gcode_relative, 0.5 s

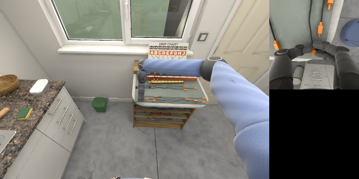R 831 -44 865, 0 1 -100, -100 1 0, 3, tips 0 -16 159, 15 5 159, -15 14 160. Base. Camera 139 -3 1712, 68 2 -73, 2 -100 0

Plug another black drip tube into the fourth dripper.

G91 G1 X-0.1 Y0.7 Z-8.6 A0.0 B0.0 C0.0 S0.0
M100 (thumb) 0.0 3.5 -1.4
M100 (index) 0.0 -2.7 -1.3
M100 (middle) 0.0 -2.5 -1.3
